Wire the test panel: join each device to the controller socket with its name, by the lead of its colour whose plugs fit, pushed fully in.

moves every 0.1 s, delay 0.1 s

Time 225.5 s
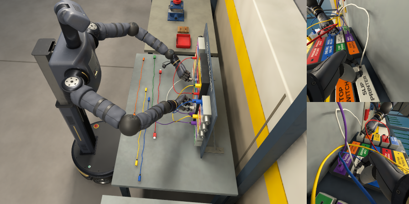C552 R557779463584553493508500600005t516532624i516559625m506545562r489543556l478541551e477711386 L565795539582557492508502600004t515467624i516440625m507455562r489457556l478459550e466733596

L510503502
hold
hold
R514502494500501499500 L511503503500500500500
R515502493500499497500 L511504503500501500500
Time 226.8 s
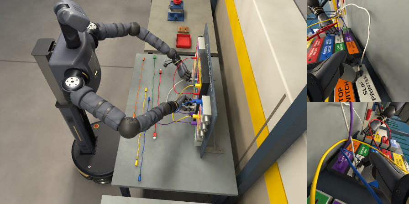C552 R560779463590542492507503600004t517533624i516560625m506545562r489543556l478541550e477716386 L567795538581559493509499600004t518466623i516439625m507455562r489457556l478459550e468732594

R515504493499496499500 L513505504500504498500
R516502493500499505500 L514503503501501505500
L514503503
R515502494500502502500
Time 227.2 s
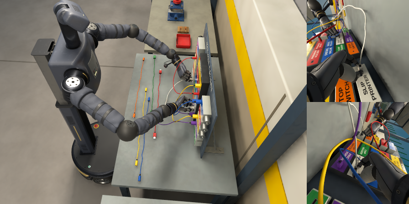C552 R560779463592539497502504600004t517533624i516560625m506545562r489543556l478541551e475719385 L567795539582556489514499599003t518465623i516438625m507455562r489457556l478459550e467734594

hold
hold
hold
R508502497
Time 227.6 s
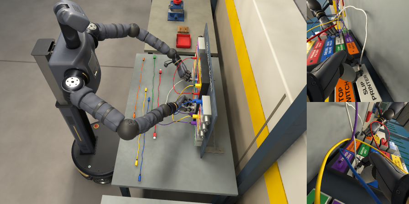C552 R560779463591540496503504600004t518533624i516560625m506545562r489543556l478541551e475718385 L567795539581557489514499599003t518465623i516438625m507455562r489457556l478459550e468734594

R502501500t501526489i505473488m500500502r500499502l500500501
R501501500500501502500t499509497i502492497m500499507r501498506l501498506 L513504503
R500502500501501504500t498496500i500505500m500499510r500499506l500498505
R496503501502501508500t498494500i499506499r500499503l500499507
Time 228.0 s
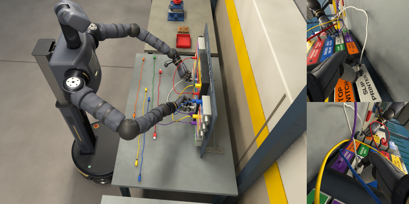C552 R559778462591540495504504600005t517533624i516561626m506544565r490542558l478541553e476717385 L568795539581557489514499599003t518465623i516438625m507455562r489457556l478459550e468733594

R491504503503502513500t498493500i499505499m500500505r500500502l500500505
R492504503503502513500t499496500i499503500r500500502l501499504
R494504502502502510500r500500502l501500501
R498504500501501506500t500501500r500500502
